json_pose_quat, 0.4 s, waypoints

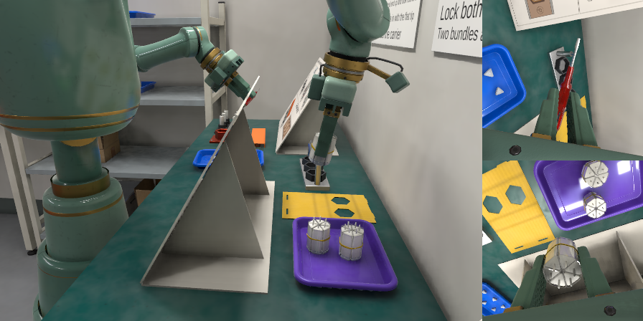R 322 -444 174, -8 18 -98, -76 -65 -6, 36. L 451 -47 194, 51 -51 -69, 20 -71 68, 12. Base. Camera -136 -860 360, 53 78 -33, 82 -57 -1
{"right": {"position": [0.322, -0.444, 0.174], "rotation": [0.067, -0.904, 0.416, 0.073], "gripper": 0.036}, "left": {"position": [0.451, -0.047, 0.194], "rotation": [0.333, 0.898, 0.191, 0.216], "gripper": 0.012}, "base": [0.000, 0.000, 0.000]}

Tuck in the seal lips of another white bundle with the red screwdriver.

{"right": {"position": [0.264, -0.530, 0.131], "rotation": [0.011, -0.928, 0.373, 0.011], "gripper": 0.000}, "left": {"position": [0.452, -0.046, 0.194], "gripper": 0.000}}
